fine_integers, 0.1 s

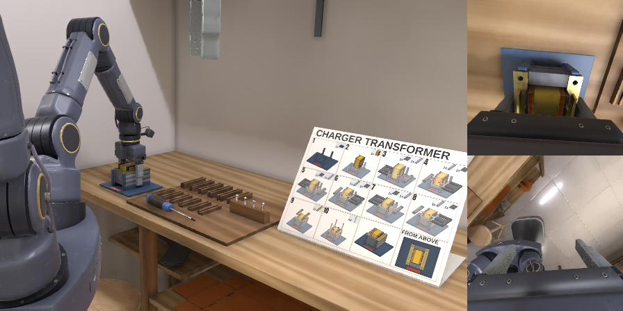R 346 -279 481, 0 0 -100, 0 -100 0, 110. L 236 612 32, 0 0 -100, 59 -81 0, 80. Base. Camera 260 -889 493, 20 95 -25, 98 -20 3
34577,-27885,48145,-31416,0,23,11000,23554,61246,3151,-29886,-9674,-21,7990,0,0,0

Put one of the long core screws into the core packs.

34584,-27868,48147,-31409,0,11,11000,23620,61298,3160,-29888,-9682,-18,9190,3,3,2
